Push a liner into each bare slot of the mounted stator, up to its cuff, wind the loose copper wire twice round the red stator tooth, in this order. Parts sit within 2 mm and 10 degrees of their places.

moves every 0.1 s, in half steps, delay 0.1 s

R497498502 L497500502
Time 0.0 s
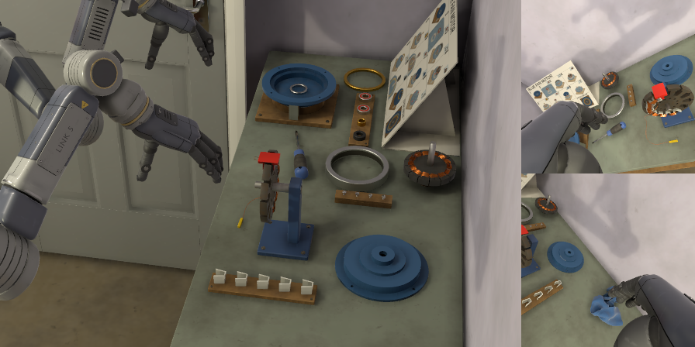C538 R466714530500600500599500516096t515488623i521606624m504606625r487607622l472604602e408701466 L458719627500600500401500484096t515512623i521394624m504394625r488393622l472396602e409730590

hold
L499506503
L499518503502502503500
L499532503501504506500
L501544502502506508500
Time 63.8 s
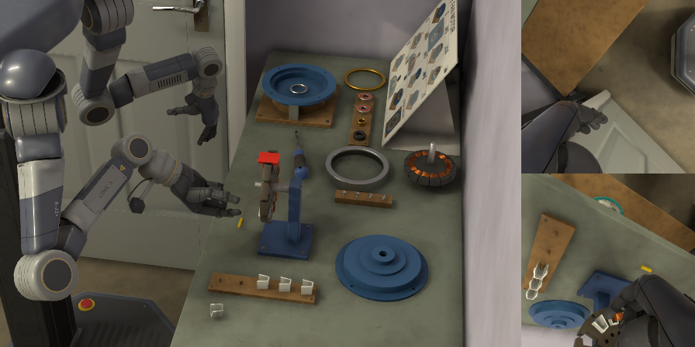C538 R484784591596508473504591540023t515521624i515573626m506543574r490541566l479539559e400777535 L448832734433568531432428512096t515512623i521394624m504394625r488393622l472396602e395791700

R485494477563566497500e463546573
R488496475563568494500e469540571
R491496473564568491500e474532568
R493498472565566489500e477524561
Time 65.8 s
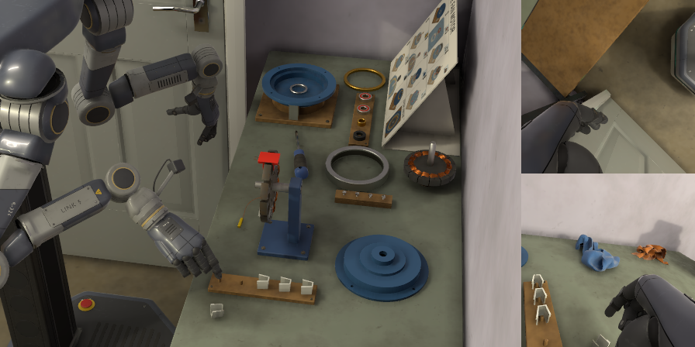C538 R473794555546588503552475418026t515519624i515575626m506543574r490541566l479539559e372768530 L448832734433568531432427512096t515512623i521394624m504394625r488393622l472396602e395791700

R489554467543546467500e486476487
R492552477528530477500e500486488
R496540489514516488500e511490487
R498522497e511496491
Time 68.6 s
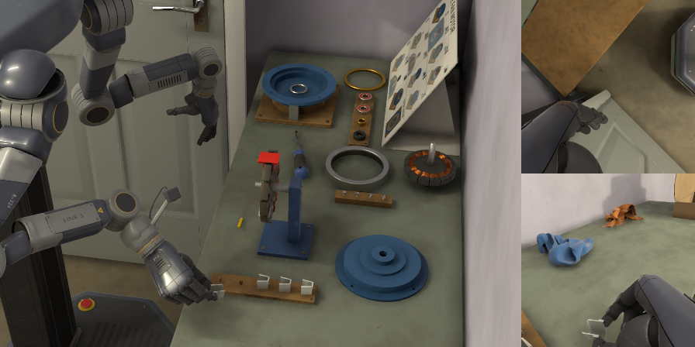C538 R474800549562577513529493405007t515530624i516560626m507544566r490541559l478540554e377752517 L448832734433568531432427512096t515512623i521394624m504394625r488393622l472396602e395791700

R508468530451436527500
R506472531448436527500
R505476534447436523500e580404478
R504480536447436521500e584404490
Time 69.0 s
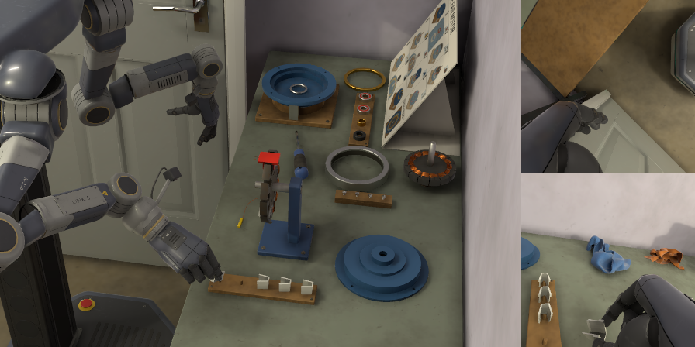C538 R475794555539592506572473436007t515530624i516560626m507544566r490541559l478540554e391733509 L448832734433568531432427512096t515512623i521394624m504394625r488393622l472396602e395791700

R503482535445436517500e579410501
R503484535444436515500e578416511
R502486536445436513500e574426521
R501490534444436511500
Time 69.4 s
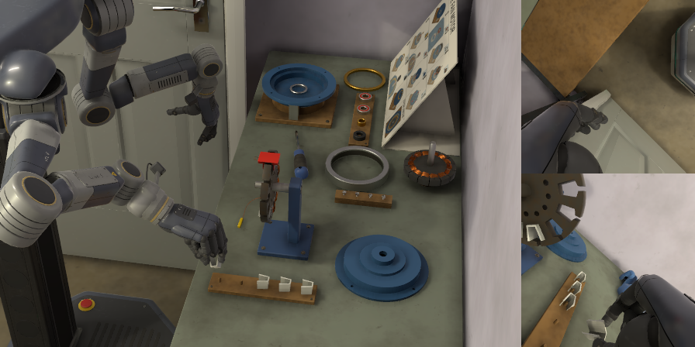C538 R476790561529594482595469491007t515530624i516560626m507544566r490541559l478540554e409713509 L449832734433568531432427512096t515512623i521394624m504394625r488393622l472396602e395791700

R501490534444436506500e553456525
R499492535443436505500e534482515
R498494533441436501500e519502505
R499494531442436498500e514506504
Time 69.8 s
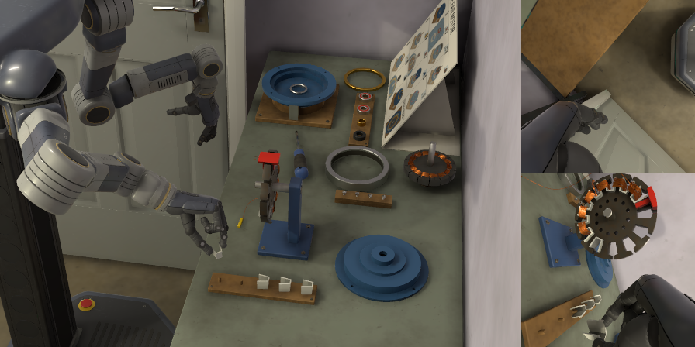C538 R477788568538583459587483547007t515530624i516560626m507544566r490541559l478540554e421703514 L449832734433568531432427512096t515512623i521394624m504394625r488393622l472396602e395791700

R497496531442438496500e509516500
R497496531442438491500e509516500
R498498529443436488500e499518498
R499498526442438487500e488524491
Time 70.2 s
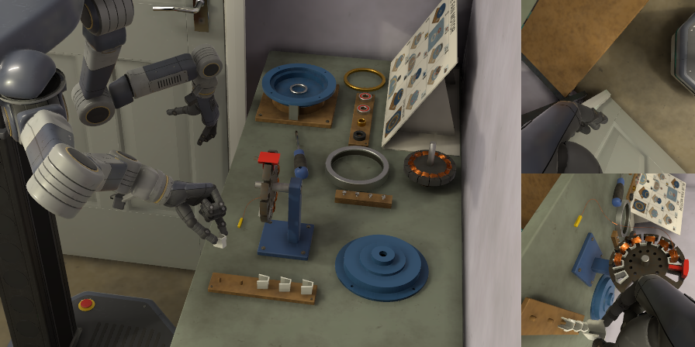C538 R478786575563560451554511583007t515530624i516560626m507544566r490541559l478540554e423706514 L448832734433568531432427512096t515512623i521394624m504394625r488393622l472396602e395791700

R499498523442438482500e490518494
R501500522443438480500e486514492
R503502521442438478500e476522490
R505502520442440475500t502506499e475518489
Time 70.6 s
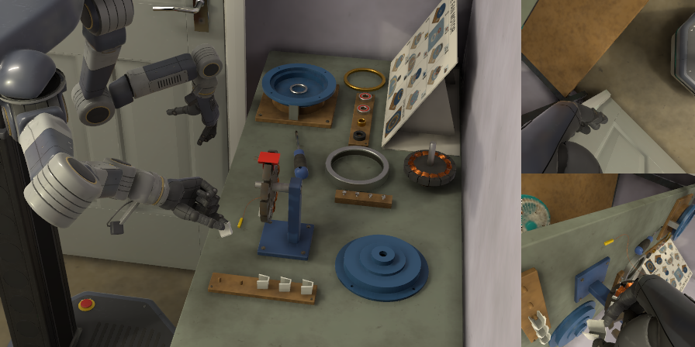C538 R479785581590531468516545588007t515530624i516560626m507544566r490541559l478540554e421710513 L448832734433568531432427512096t515512623i521394624m504394625r488393622l472396602e395791700

R506500522445440471500e479512491
R509500520447440470500e477508492
R513502518447440468500e475510493
R517502518450442464500e479510491
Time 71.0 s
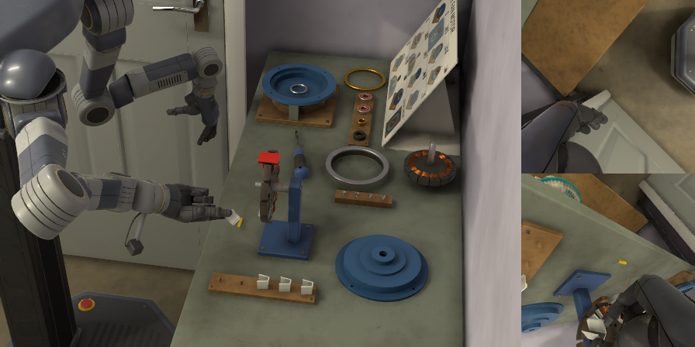C538 R481784587600504505494577563007t516530624i516560626m507544566r490541559l478540554e416714511 L448832734433568531432427512096t515512623i521394624m504394625r488393622l472396602e395791700

R522500515454448464500e485518497
R527500512462456469500
R530500508478472481500
R530498504490488490500
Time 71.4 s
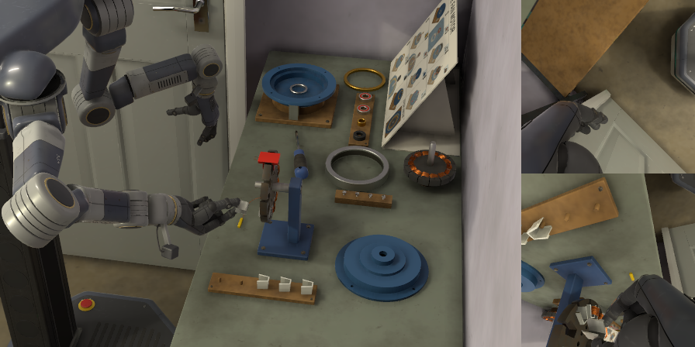C538 R486784592589487545498595531007t516530625i516560626m507544566r490541559l478540554e413717510 L448832734433568531432427512096t515512623i521394624m504394625r488393622l472396602e395792700

R518498504496496497500
R505498502
hold
hold
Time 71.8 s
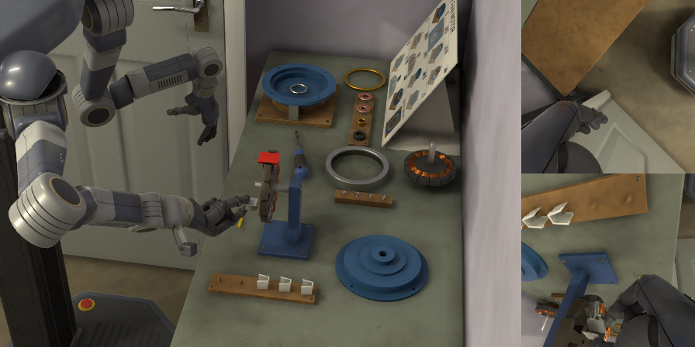C538 R490784593585486551500597526007t516530625i516560626m507544566r490541559l478540554e415717510 L449832734433568531432427512096t515512623i521394624m504394625r488393622l472396602e395791700

R498502497493500495500t500508498i501493498m500501500r500501499
R501504493484500493500t500510497i501492497m500501499r500501498l500501499
R504502495488502495500i501491497m500501498l500501498
R504500500m500500498r500501498e507498501
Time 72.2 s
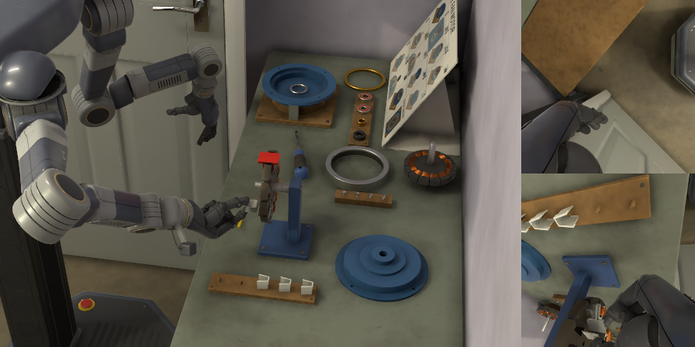C538 R490785592585486552503598520007t516530624i516560626m507544566r490542559l478541553e418715511 L448832734433568531432427512096t515512623i521394624m504394625r488393622l472396602e395791700

R502500499m500500498
hold
hold
hold
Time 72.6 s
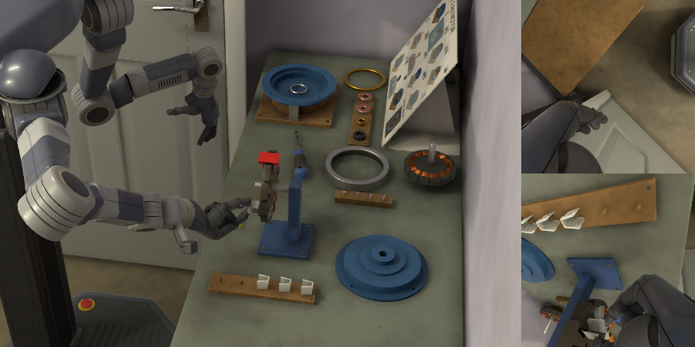C538 R491785592585487551504598519007t516530624i516560626m507545564r490543557l478541552e419715511 L448832734433568531432427512096t515512623i521394624m504394625r488393622l472396602e395791700

hold
hold
R497498502
hold
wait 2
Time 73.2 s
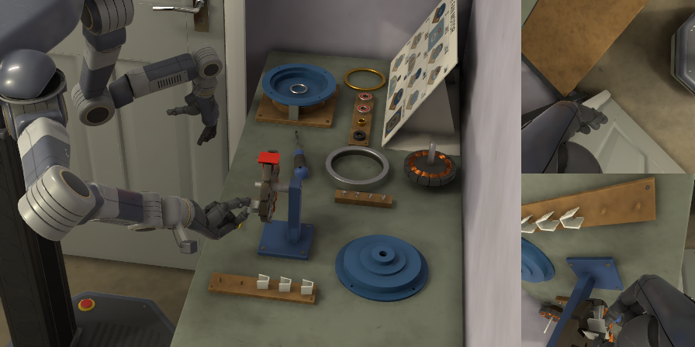C538 R491785592585487551504598519007t516530624i516560626m507545563r490543557l478541552e419715511 L448832734433568531432427512096t515512623i521394624m504394625r488393622l472396602e395791700

R503498501499498503500
R507498501
R509498500499500503500
R509500500
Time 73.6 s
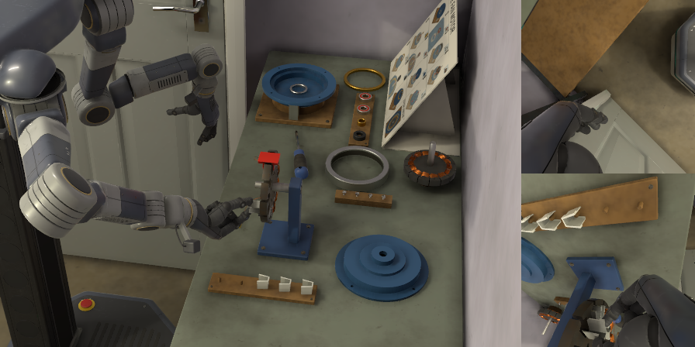C538 R492785592585488552503598518007t516530624i516560626m507545563r490543557l478541552e420714512 L448832734433568531432427512096t515512623i521394624m504394625r488393622l472396602e395791700

R509498500
R506498499
hold
hold
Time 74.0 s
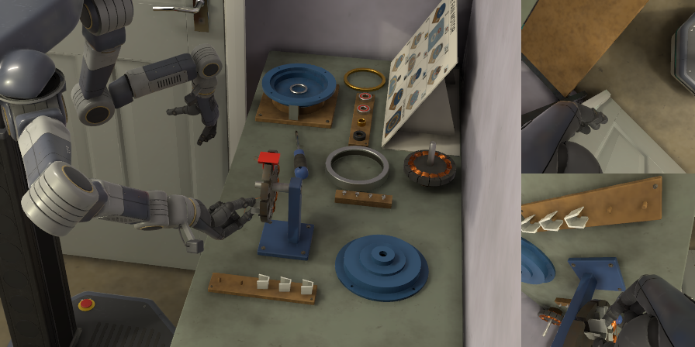C538 R493785591585489552502598518007t515531624i516560625m507545563r490543557l478541552e421713512 L448832734433568531432428512096t515512623i521394624m504394625r488393622l472396602e395791700

Rt501506499i501493499r500500499l500500499
Rt500502500i500498500
Rt500499500i500501500r500500501l500500501
Rt500498500i500502499r500500501l500500501
Rt501497499i500503499
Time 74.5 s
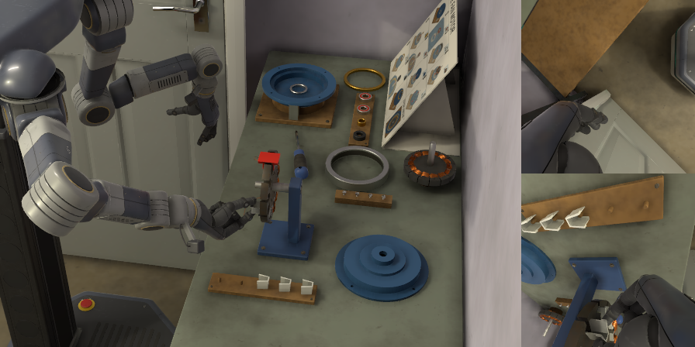C538 R494785591585489552502598518009t514529624i515561626m507545563r490543557l478541552e421713512 L448832734433568531432427512096t515512623i521394624m504394625r488393622l472396602e395791700

Rt501497500
Rt500499500i499504500m500500502r500499501l501499501
Rt500501500m500499505r500499502l501498503
Rt500501500i500502500m500499504r500497504l500499502
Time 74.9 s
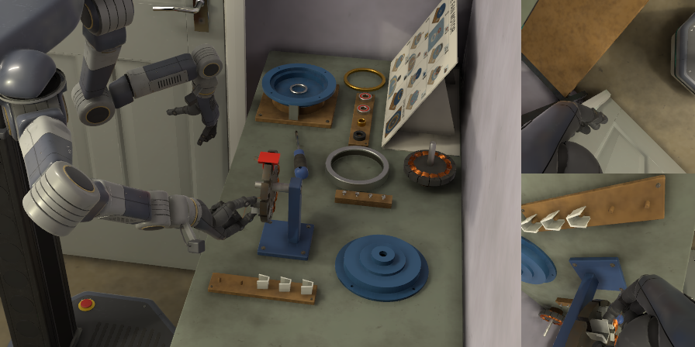C538 R494785591585489552502598518013t515527624i515565625m507545564r490542558l478541553e421713512 L448832734433568531432427512096t515512623i521394624m504394625r488393622l472396602e395791700

R497498502m500498505r500499506l501498503
R492498502m500498504l501498503
R484498504m500499504r499501503
R481496506500502500500r500500502l500500502
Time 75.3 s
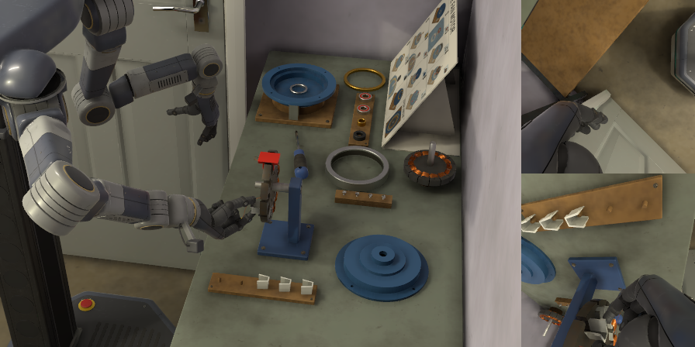C538 R493785592585489552502598518012t515527624i515567625m507542570r490541564l479538557e421713512 L449832734433568531432427512096t515512623i521394624m504394625r488393622l472396602e395791700

R483496510504512503500
R485496511506526506500m499501502
R490496510506542510500r500500501l500501501e560504526
R494496510506556515500e573528537
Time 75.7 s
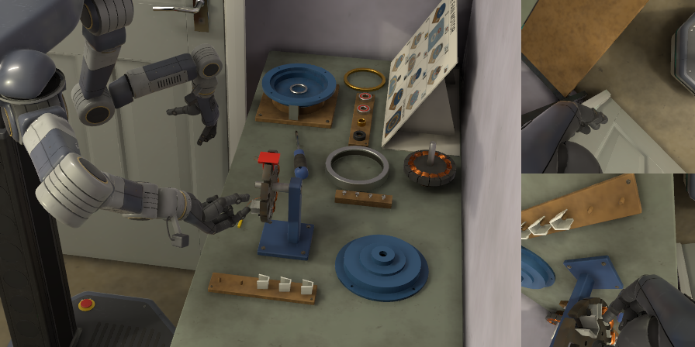C538 R490784593592490539501598521012t515527624i515567625m506542573r491541565l479538558e426711515 L448832734433568531432427512096t515512623i521394624m504394625r488393622l472396602e395791700

R496498509507562517500m500501501l500501501
R495500507507558517500
R495500507505544513500
R496498505503530510500
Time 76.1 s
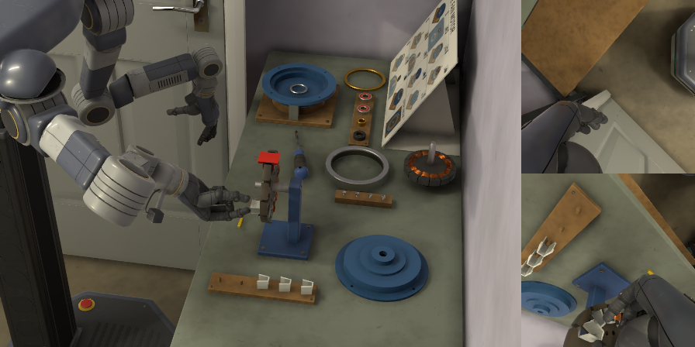C538 R490784593600501498499597525013t515527624i515567625m506543574r490541566l478539559e441719523 L449832734433568531432427512096t515512623i521394624m504394625r488393622l472396602e395791700

hold
hold
hold
hold
R498500501500502500500
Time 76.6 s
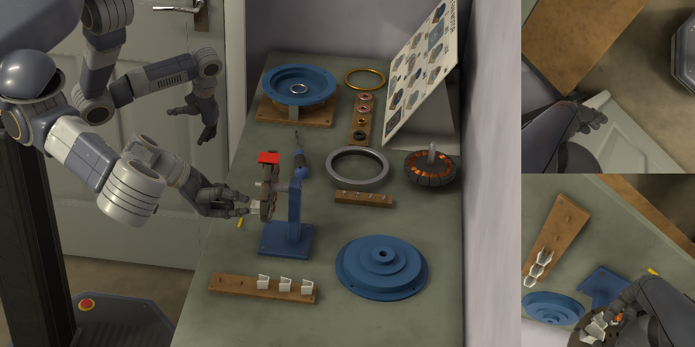C538 R490784593599504488499596526013t515527624i515567625m506543574r490541566l478539559e446722527 L448832734433568531432427512096t515512623i521394624m504394625r488393622l472396602e395791700

Rt500504500i500496500
R499498498501500497500
R501498497i500496500
Rt500503500i500495500
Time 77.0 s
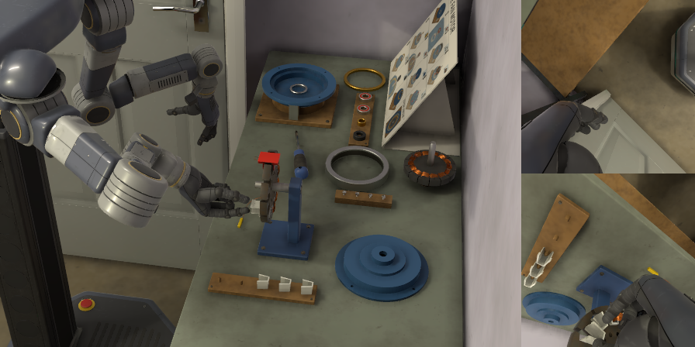C538 R490784593599504488500596526009t515530624i515564625m506543574r490541566l478539559e446723527 L449832734433568531432427512096t515512623i521394624m504394625r488393622l472396602e395791700

R502500499
Rt500503500i500496500
R503498498t500503500
R507498496i501496499
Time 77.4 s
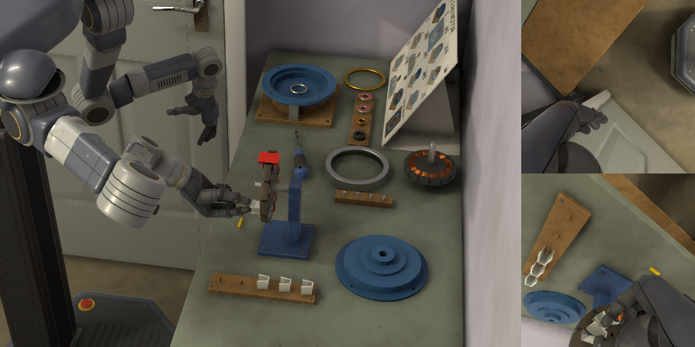C538 R490784593599504488500596527003t515533624i516559625m506543574r490541566l478539559e446723527 L448832734433568531432427512096t515512623i521394624m504394625r488393622l472396602e395791700

R511500496t501512496i502486495m500500498r500500498l500500498
R513500495t500501500i500498500m500501500r499500500l501500500
R515500494t501507498i501493498m500500499r500500499l501500499
Rt501512496i502487495m500500497r500500497l500500498
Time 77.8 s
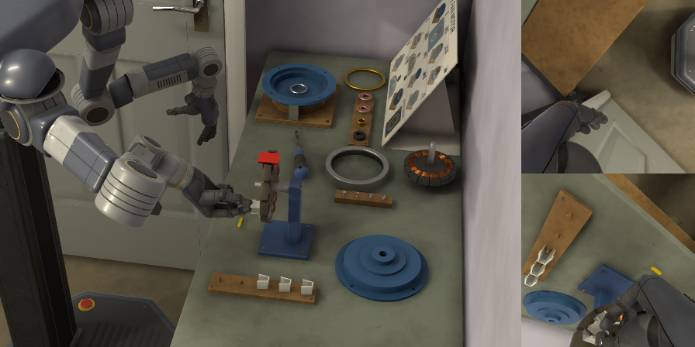C538 R491784593599504488499596527000t515538623i516555625m506544573r490541565l479539558e445722527 L448832734433568531432428512096t515512623i521394624m504394625r488393622l472396602e395791700

Rl500500497
Rt501509497i502489495m500500497r500500497
Rt501507498i502491497m500500497r500500497l501501498
R516498496t501504499i501494498m500500497l501501498
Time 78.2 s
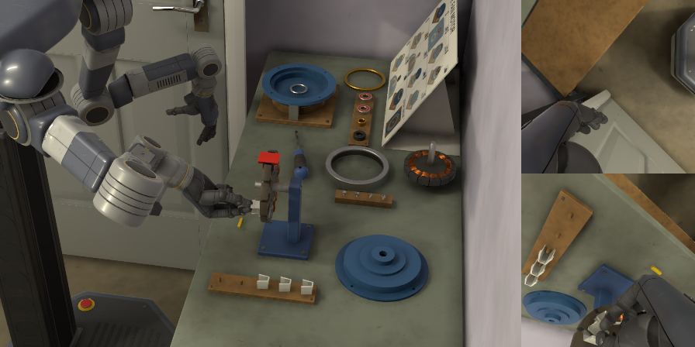C538 R492784593599504488499596527000t515538623i516555625m506544570r490540562l479539556e445722527 L448832734433568531432428512096t515512623i521394624m504394625r488393622l472396602e395791700

R518496495i501495498m500500497r500500497l500501498
R521496493t500502499m500500497l500500498
R527496491i500496499m500500497r500501498l500501498
R531498490t501503499i501494498m500501498
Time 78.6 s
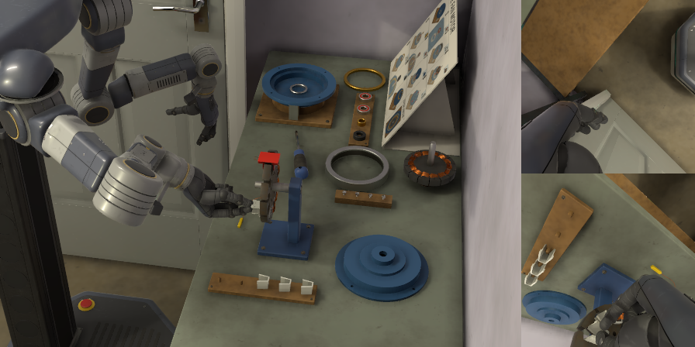C538 R492784593599504488499596527000t515539623i516555625m506544566r490540559l479540553e445721527 L448832734433568531432428512096t515512623i521394624m504394625r488393622l472396602e395791700

R535498489t501508498i502489496r499501499
R542496488t501510497i502487495m500501499r499501499
R543496487m500500499r500501498l500500499
R542498488
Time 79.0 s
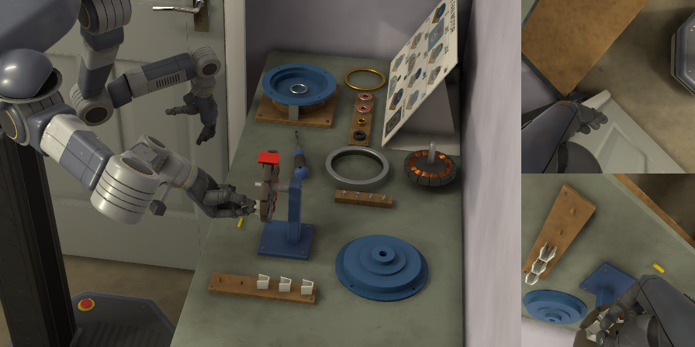C538 R494784592599505489499596527000t515539622i516555625m506545564r490542557l479541552e445720526 L448832734433568531432428512096t515512623i521394624m504394625r488393622l472396602e395791700

Rt501509497i502488495m500500499r500501499
hold
Rt501508498i502490496
hold
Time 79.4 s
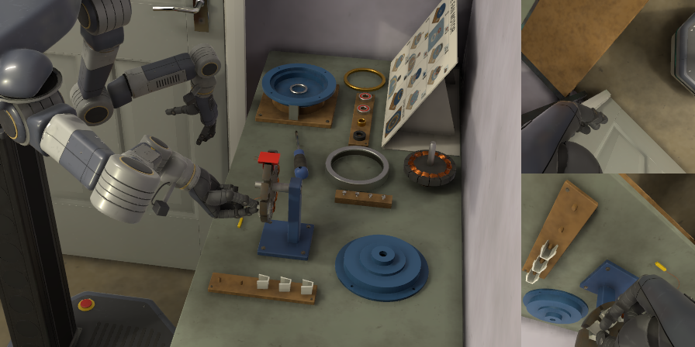C538 R495784592599505489499596527000t515539623i516555625m506545563r490543556l478541551e445720526 L448832734433568531432428512096t515512623i521394624m504394625r488393622l472396602e395791700

Rt501510497i502488496
hold
R519498489500504500500t501507498i501491497
R498498488506508503500t501497500i500502499m500500502r500500503l500499501
R479500480516516512500t500486501i499514500m500499506r500497506l501498505
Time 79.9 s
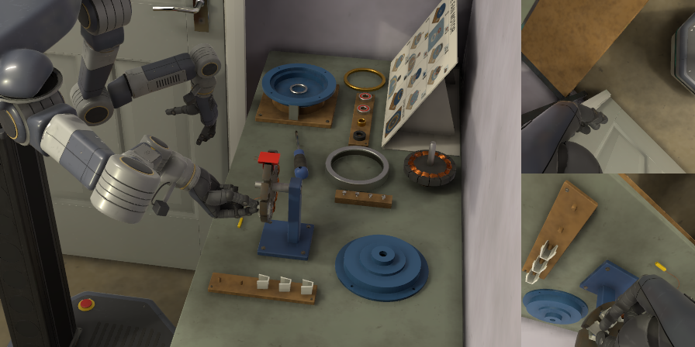C538 R495784592599505488498596528000t515539623i516555625m506545563r490543556l478541551e445720526 L448832734433568530432428512096t515512623i521394624m504394625r488393622l472396602e395791700

R464502470531524522500t501482502i499518501m500499506r500498505l501498508
R462500462541528528500t500485501
R471502457545530532500t500493500m500500502r500500502
R487506457546532534500m500499505r500500502
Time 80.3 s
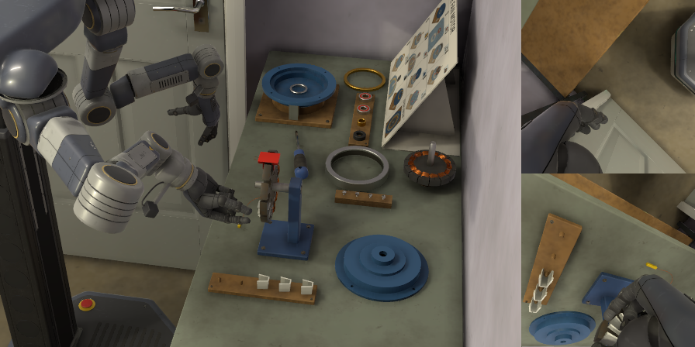C538 R490785585594524475491587548020t515523624i515572626m507544569r490541562l479539558e435718519 L449832734433568531432427512096t515512623i521394624m504394625r488393622l472396602e395791700

R501506456546532534500r500500502
R509508458545530535500r500500502
R512508461544530533500r500500502e466450496
R519508464544532530500e463502487
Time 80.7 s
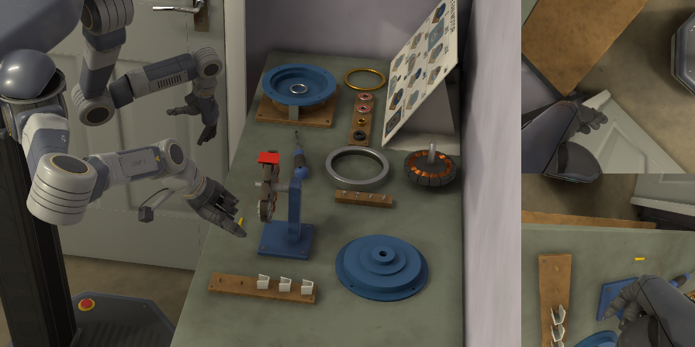C538 R488788575576556469486562577023t515520624i515574626m507543574r490540564l479539559e421707513 L448832734433568531432427512096t515512623i521394624m504394625r488393622l472396602e395791700

R523510467545532532500e464556481
R525516472546532534500e478576485
R528522477548532533500
R531526485545530532500
